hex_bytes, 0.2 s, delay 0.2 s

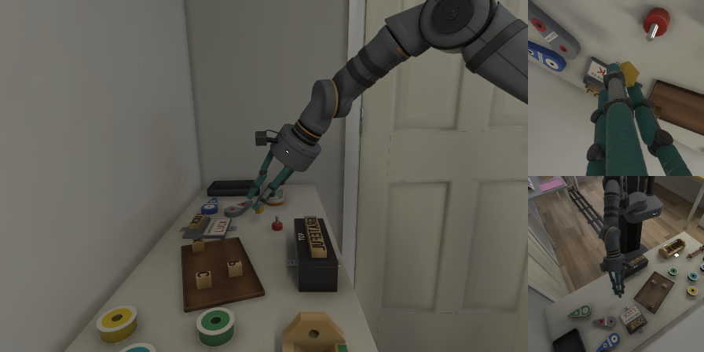R -25 241 709, -54 80 26, 72 60 -35, 26. Base. Camera 320, -1 25 97, 100 4 0

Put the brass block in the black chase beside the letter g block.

7F587B73E7D8912963D7B800800800
